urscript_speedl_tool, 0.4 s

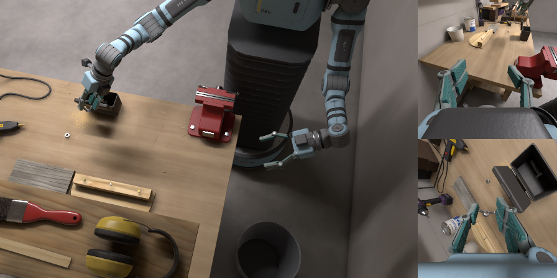R -398 1129 589, -48 84 -26, 65 54 54, 36. L 199 1142 421, -93 34 -12, -12 0 99, 84. Camera 1329, 1 93 38, 100 -1 0

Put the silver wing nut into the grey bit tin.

speedl(in_tool([0.105, 0.072, -0.023, -0.62, 0.17, 1.20]), a=5) # right
rq_move(187) # right
speedl(in_tool([0.000, 0.000, 0.000, 0.00, 0.00, 0.00]), a=5) # left
rq_move(77) # left
